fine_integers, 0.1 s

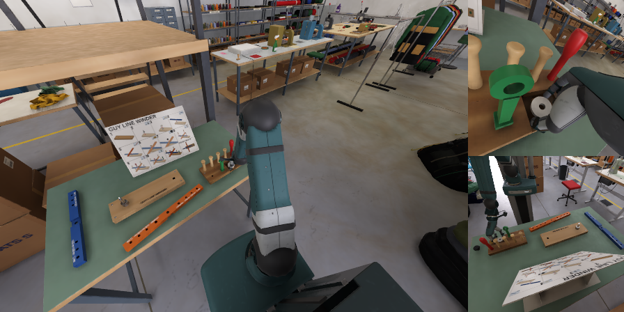R 577 -112 24, 15 21 -97, 83 -56 0, 29, tips 15 17 124, 15 77 126, 6 43 74. Base. Head -25 47. Camera 12 139 753, 62 -29 -73, -43 -90 0
57693,-11223,2427,-26512,-14035,-3515,2856,1454,1678,12413,1513,7720,12557,605,4347,7398,0,0,0,-4445,8152

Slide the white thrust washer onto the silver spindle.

57694,-11226,2438,-26525,-14031,-3508,2104,1553,2173,12413,1514,7138,12558,573,4369,7400,0,0,0,-4424,8155
